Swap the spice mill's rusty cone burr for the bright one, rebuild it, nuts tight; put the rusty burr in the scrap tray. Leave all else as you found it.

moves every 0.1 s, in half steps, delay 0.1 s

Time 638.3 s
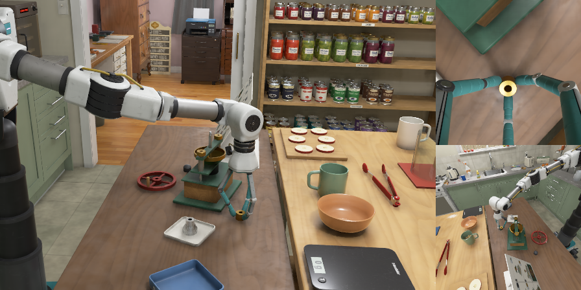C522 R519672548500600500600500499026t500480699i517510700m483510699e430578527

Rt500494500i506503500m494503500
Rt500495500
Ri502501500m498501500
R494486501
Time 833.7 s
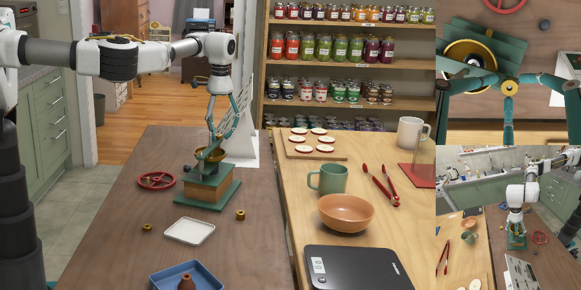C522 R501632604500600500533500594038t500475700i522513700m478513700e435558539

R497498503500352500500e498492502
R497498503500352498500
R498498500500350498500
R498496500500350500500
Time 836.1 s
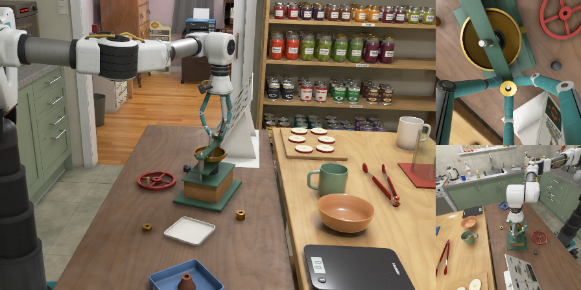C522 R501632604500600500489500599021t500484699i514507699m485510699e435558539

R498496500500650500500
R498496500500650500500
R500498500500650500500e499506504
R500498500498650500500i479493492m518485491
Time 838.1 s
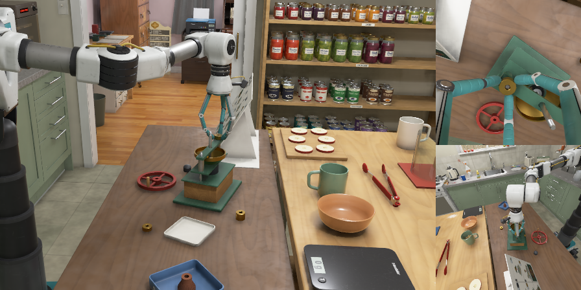C522 R501632604500600500473500404028t500479699i517509699m482511699e434564539

R497498503t500495500m496502500
hold
R496498501500490500500i501501500m499501500
R498498500500450500500e500492502
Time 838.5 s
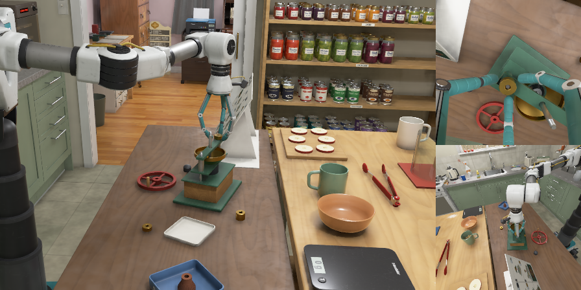C522 R501632604500600500474500403037t500475699i522512699m479513699e434564540

R498498502500406500500m499500500
R498496502500376500500
R497498503500364500500e503488503
R497498503500360500500
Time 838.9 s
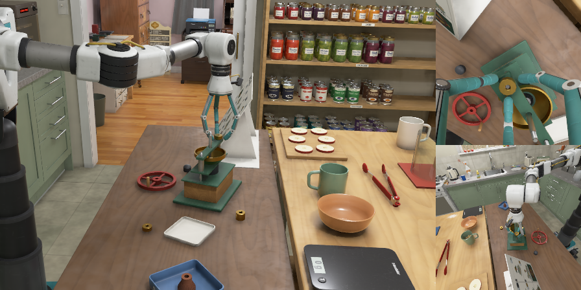C522 R501632604500600500535500406037t500475699i521512699m478513699e435562540

R496496501500358500500
R497496503500358500500
R497498503500360500500e500492502
R497498503500360500500
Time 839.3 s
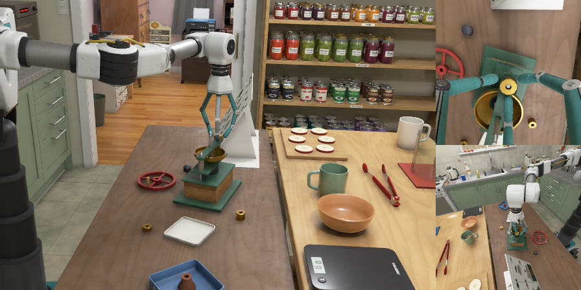C522 R501632604500600500593500462037t500475699i521512699m478513699e435561539

R497498503500360500500t500503500i498499500m503499500
R498496502500358500500t500505500i496498500m504498500e501490504
R498498502500358500500t500505500m504498500
R498496500500358500500t500505500i496498500m504498500
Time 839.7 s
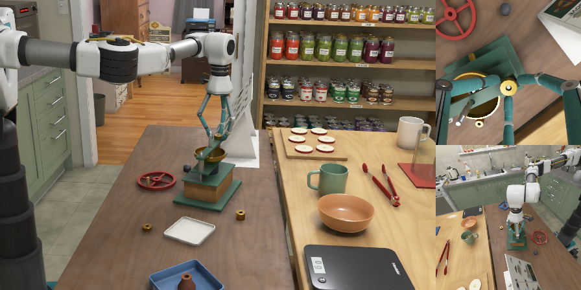C522 R501632604500600500591500542029t500479699i518510699m482511699e435559539

R497498503500370500500t500501500i499500500m501499500
R496498501500412500500t500505498i494497498m506496498
R497498503500468500500t500511496i487492495m513492495e501494506
R497498503500538500500t500516494i480488492m520489492
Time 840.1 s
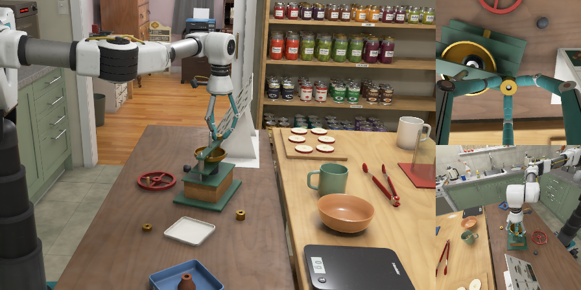C522 R501632604500600500554500584023t500483698i515510698m484508699e435559539

R497496503500592500500t500514495i482488493m520490492
R497496503500624500500m519491493
R497496503500636500500i481489493e499506504
R497496503500640500500m518490493
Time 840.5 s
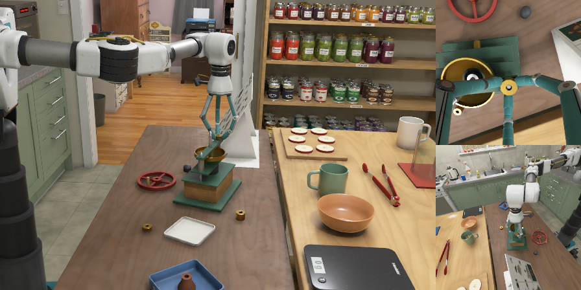C522 R501632604500600500592500538021t500484698i516508698m486508698e435560539

R497496503500640500500
R497498503500642500500e502506508
R498496502500642500500
R498496502500642500500
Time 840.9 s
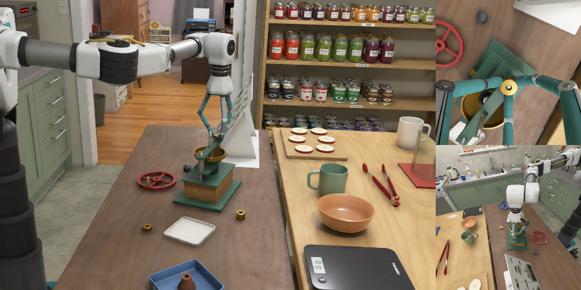C522 R501632604500600500591500458021t500484698i515508698m485508698e435561539

R498496502500642500500e499506504
R498496502500642500500
R498496502500640500500
R498498502500640500500i480490493
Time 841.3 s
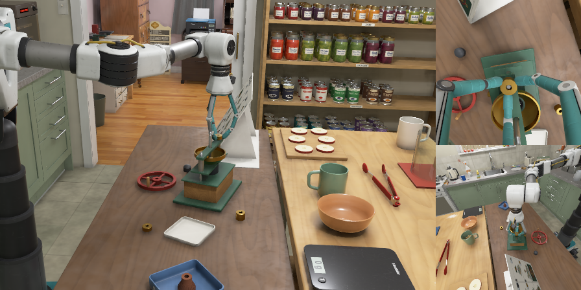C522 R501632604500600500531500405021t500484698i515509698m485508698e435562540

R498496500498632500500t500509497i486493495m513493495e497506507
R498496500498594500500t500503499i496498499m504498499
R498496500498552500500t500499500i501500500m499500500
Rt500499500i501501500m499501500
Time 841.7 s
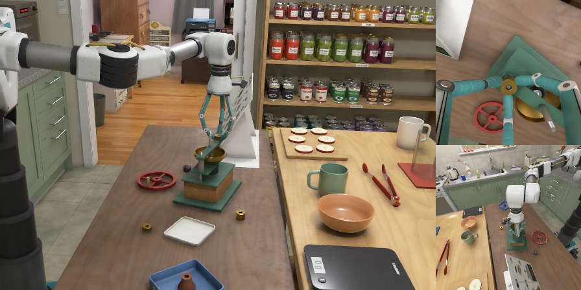C522 R501632604500600500472500404023t500482698i516509699m484509699e434563540

Rt500498500i501501500m499501500
Rt500498500i502501500m498501500
Rt500497500i503502500m497501500
hold
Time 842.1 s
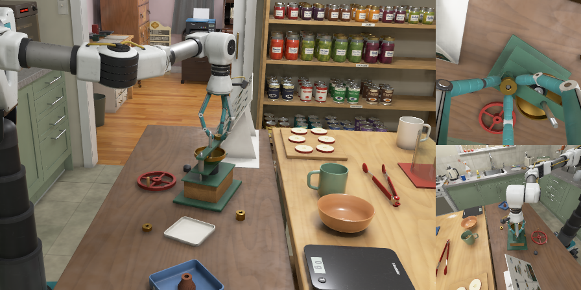C522 R501632604500600500469500405029t500479698i519510699m482510699e434563540

Rt500498500i502501500m498502500
R497488503t500498500i502501500m498502500
R497472503t500498501
R493446495500490498500t500497501i502501500m498501500
R487422487500472500500i502501501
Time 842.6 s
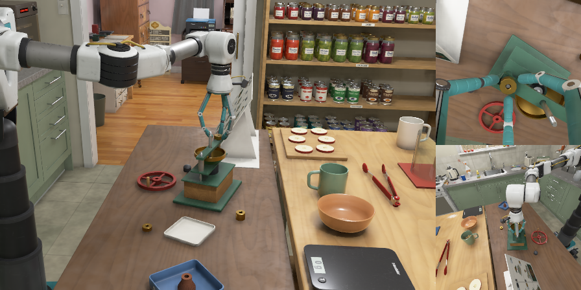C522 R501630604500600500470500405036t500476699i521512699m479512699e435561540

R474414465500450500500
R459424442500434500500t500499500
R446446420500422500500m499501501e490480390
R437470407500414502500
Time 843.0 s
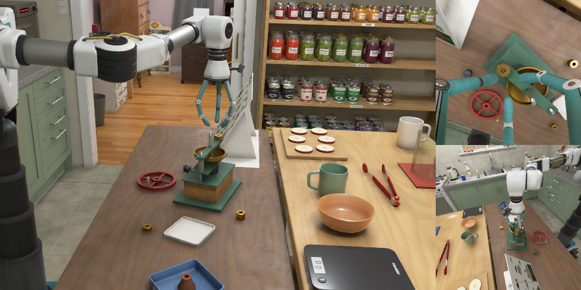C522 R497617597501600500498500400039t500474699i523513700m478513699e434557527

R434486404500408502500
R435494408498402502500
R437498409498400502500
R438498411498398502500e462504400
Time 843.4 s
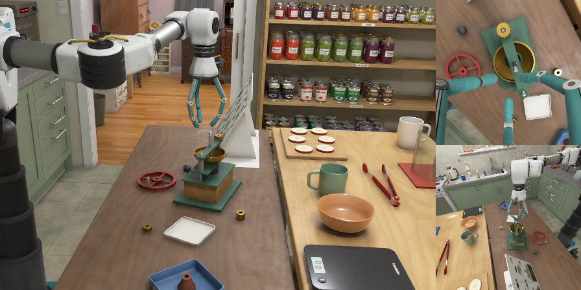C522 R487614581501600500550500414041t500474699i523513700m477514700e430557507

R438500413498396502500e458498403
R440502415500394502500
R441506417500394502500
R443512416498394502500
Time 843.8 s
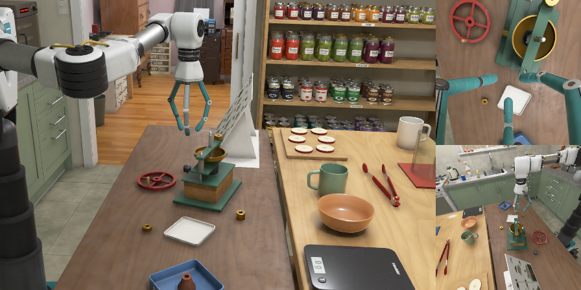C522 R477615566501600500591500458041t500474699i523513700m477514700e422557490

R443518416498394500500
R443524418498392500500
R444532420500392500500
R446540424500394502500e432506425
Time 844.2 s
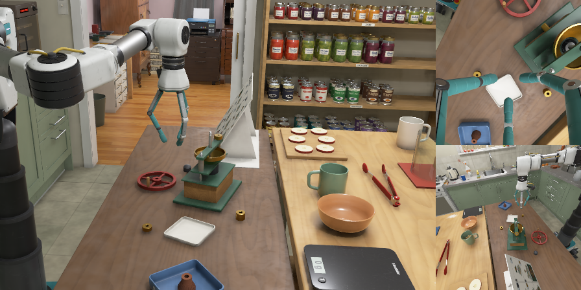C522 R468618551501600500598499520041t500474699i523513700m477514700e412559476

R447552426498396502500
R452560431498396500500
R456572438498398500500
R459584445500400500500
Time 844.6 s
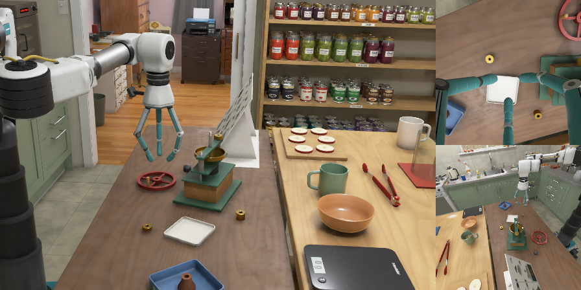C522 R459629537501600500563500577041t500474699i523513700m477514700e401561466

R465598454500404500500
R471608461500408500500
R480610474500418500500
R486606483500430500500e482526494
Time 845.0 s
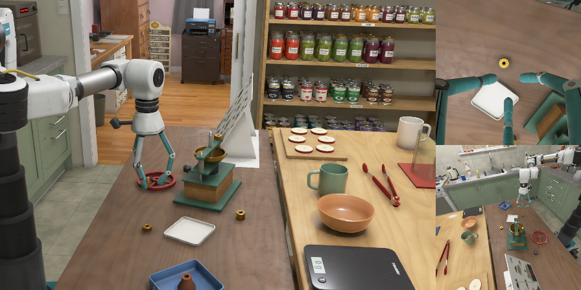C522 R454647530500600500514500599041t500474699i523513700m477514700e394567461

R492588492500448500500
R493566497500466498500
R496540501
hold
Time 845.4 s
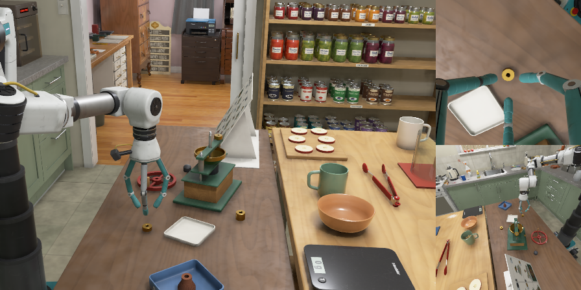C522 R453659528500600500491500600040t500474699i523513700m477514700e393570461

R498504502
hold
hold
R497500503
R498510502
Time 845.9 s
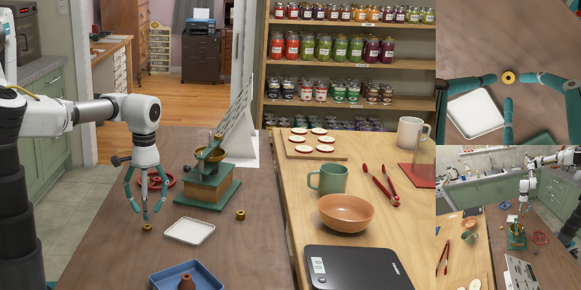C522 R453661528500600500490500599040t500474699i523513700m477514700e393571461

R499524504
R498544502
R498554502t500502501i497498500m503498500
R498550502t500504501i495497500m505497500
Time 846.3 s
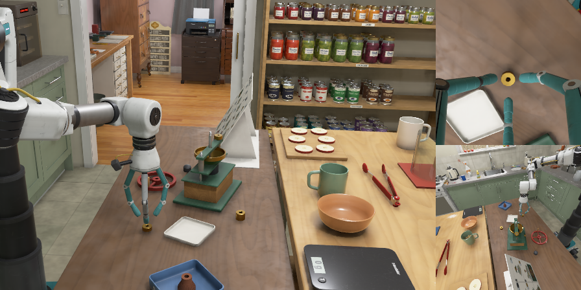C522 R453666528500600500490500599040t500474699i523513700m477513700e393573462

R497538503t500505500i495497500m505497500
R497520503t500507500i495497500m505497500
Rt500504499i497498499m503498499
Rt500509498i490495497m510494497
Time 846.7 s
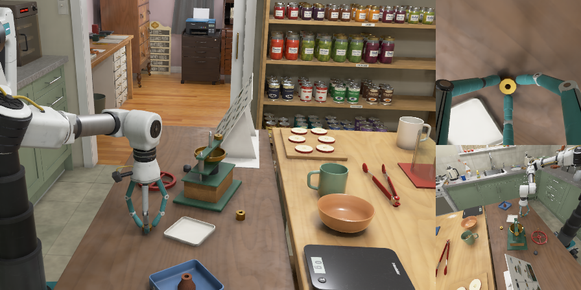C522 R453673528500600500490500599026t500481700i517509700m483510700e393575463

R498498502t500514495i483490493m517490493
Rt500517494i479488492m521488492
hold
Rm519487492
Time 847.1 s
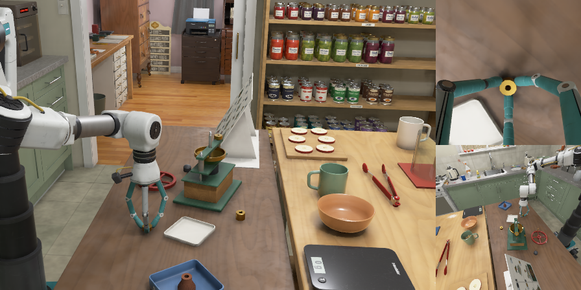C522 R453673528500600500490500599021t500483699i514509699m486509699e393575463

Ri481487492
hold
R498494502
R498484502
R498466500500498500500
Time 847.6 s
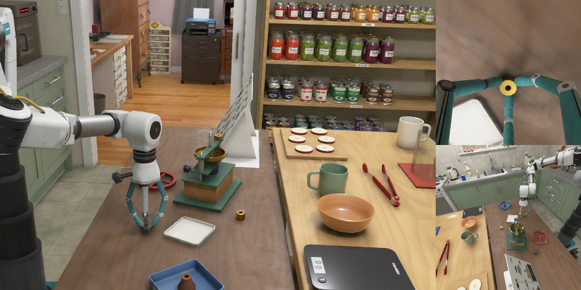C522 R453672529500600500490500599021t500483699i514509699m486509699e393575463

R498436502498488500500
R498408502498476500500
R502386510500454500500
R507378513500434500500e507448492
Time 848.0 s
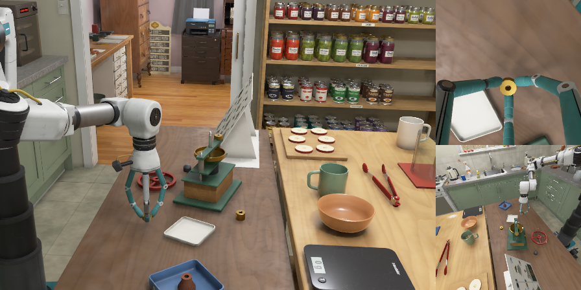C522 R453659529500600500477500597021t500483699i514509699m486509699e393570461

R514382519500418500500e516448500
R521388528498410500500
R529398537498404502500
R535406546498402502500
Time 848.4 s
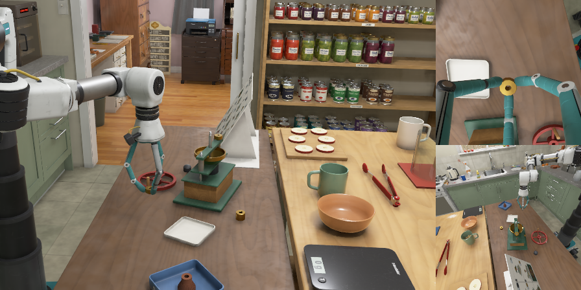C522 R457640533501600500433501574021t500483699i514509699m486509699e397563463

R543418554500400502500
R550428561500398500500
R556440568500398500500
R559452573500398500500t500515495i481487492m518486492e563482564
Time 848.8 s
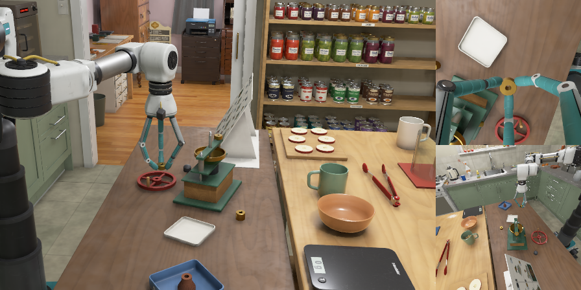C522 R465628542500600500403500524021t500483699i514509699m486509699e407559471

R564466578500400500500e565482572
R567476582500402498500
R572486585500406498500
R572490587500410498500
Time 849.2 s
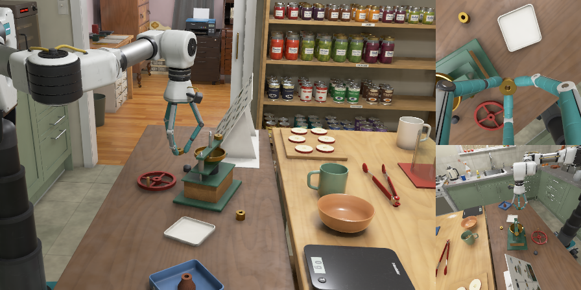C522 R477624555499600500405499468021t500483699i514509699m485509699e419556485

R567498580500424498500
R556502570502440498500
R539510547502462498500
R521516528502478498500i482486492
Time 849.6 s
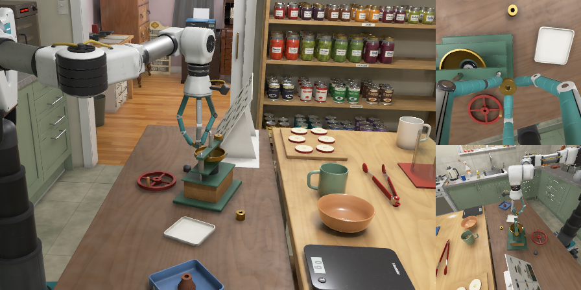C522 R487624567500600500424499434021t500483699i514509699m485509699e426557499

hold
R501506504500496498500
R498500502
hold
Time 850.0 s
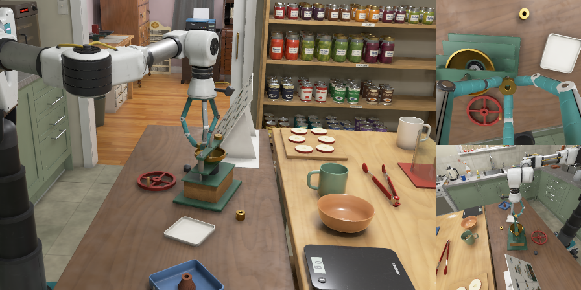C522 R489626568500600500428500431021t500483699i514508699m486509699e427558500

hold
hold
R497506503
R497514503
R497520503
